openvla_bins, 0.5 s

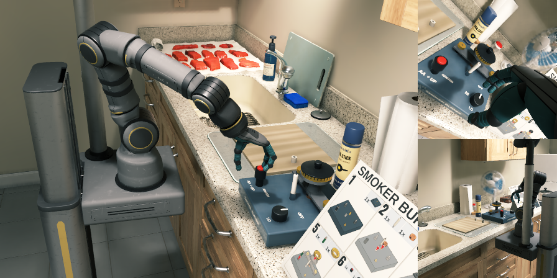R 103 64 985, -3 88 48, 99 -3 12, 50, tips 13 8 105, 20 70 105, 5 71 105. Base. Camera 1611, 4 -88 -47

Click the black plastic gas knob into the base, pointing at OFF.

126 127 127 128 128 128 158 128 128 128 128 128 128 128 128 128 128 128 128
